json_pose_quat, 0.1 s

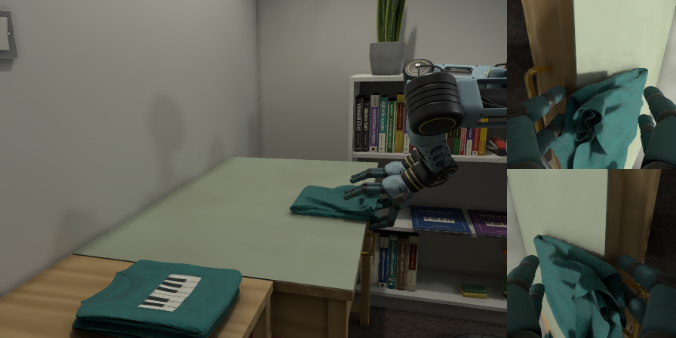R 461 -76 14, 77 0 -64, -64 0 -77, 86, tips 19 -66 131, 19 36 131, -19 36 131, -19 -66 131. L 462 78 14, 77 1 -64, 64 0 77, 85, tips 19 65 131, 19 -36 131, -19 -36 131, -19 66 131. Base. Camera 390 1172 413, 31 -92 -25, -95 -32 -3
{"right": {"position": [0.461, -0.076, 0.014], "rotation": [0.300, -0.643, 0.639, -0.298], "gripper": 0.086, "thumb": [0.019, -0.066, 0.131], "index": [0.019, 0.036, 0.131], "middle": [-0.019, 0.036, 0.131], "ring": [-0.019, -0.066, 0.131]}, "left": {"position": [0.462, 0.078, 0.014], "rotation": [0.296, 0.639, 0.643, 0.301], "gripper": 0.085, "thumb": [0.019, 0.065, 0.131], "index": [0.019, -0.036, 0.131], "middle": [-0.019, -0.036, 0.131], "ring": [-0.019, 0.066, 0.131]}, "base": [0.000, 0.000, 0.000]}

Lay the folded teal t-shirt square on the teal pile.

{"right": {"position": [0.461, -0.065, 0.015], "rotation": [0.300, -0.643, 0.639, -0.297], "ring": [-0.019, -0.065, 0.131]}, "left": {"position": [0.461, 0.069, 0.015], "thumb": [0.019, 0.066, 0.131]}}
